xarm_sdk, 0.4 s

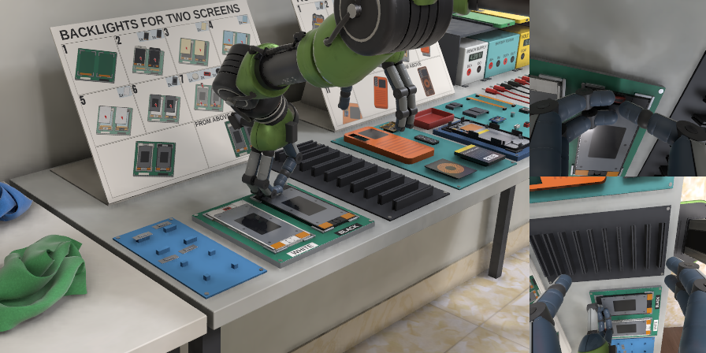R 438 -97 939, 0 0 -100, -100 -1 0, 115, tips 0 -66 146, 12 65 147, -12 65 147. L 498 68 816, 2 -8 -100, 15 -98 8, 2, tips 0 10 129, 12 -12 131, -12 -7 129. Base. Camera -379 924 1366, 67 -63 -39, -68 -73 3
right.set_servo_cartesian([438.0, -97.2, 938.7, 179.9, -0.1, -89.6])
right.set_gripper_position(772)
right.move_thumb(0.0, -66.3, 145.8)
right.move_index(11.5, 65.4, 147.1)
right.move_middle(-11.5, 65.2, 146.6)
left.set_servo_cartesian([498.4, 67.9, 815.5, 175.1, -0.3, 8.9])
left.set_gripper_position(14)
left.move_thumb(0.0, 9.9, 129.4)
left.move_index(11.5, -11.7, 130.9)
left.move_middle(-11.5, -6.8, 129.4)
base.move(0.0, 0.0, 0.0)

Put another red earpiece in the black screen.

right.set_servo_cartesian([437.9, -97.2, 938.8, 180.0, -0.1, -89.6])
right.set_gripper_position(776)
right.move_thumb(0.0, -66.6, 145.7)
right.move_index(11.5, 65.8, 147.0)
right.move_middle(-11.5, 65.8, 147.2)
left.set_servo_cartesian([498.2, 67.8, 815.2, 175.1, -0.3, 8.9])
left.set_gripper_position(74)
left.move_thumb(0.0, 14.8, 129.5)
left.move_index(11.5, -16.6, 131.0)
left.move_middle(-11.5, -11.8, 129.4)
base.move(0.1, 0.0, 0.0)
